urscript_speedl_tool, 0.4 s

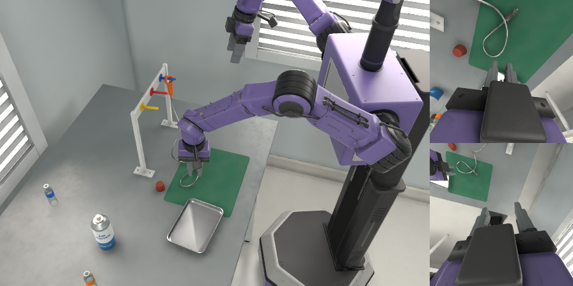R 65 768 1103, -20 98 -3, -14 0 99, 56. L -55 1043 846, 0 100 0, 100 0 -5, 18. Base. Camera 1131, 1 73 68, 100 -1 0

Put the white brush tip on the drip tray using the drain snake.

speedl(in_tool([0.000, 0.000, 0.000, 0.00, 0.00, 0.00]), a=5) # right
rq_move(103) # right
speedl(in_tool([0.046, -0.032, 0.026, 0.00, 0.02, 0.73]), a=5) # left
rq_move(205) # left
set_base([0.000, 0.000, 0.000])
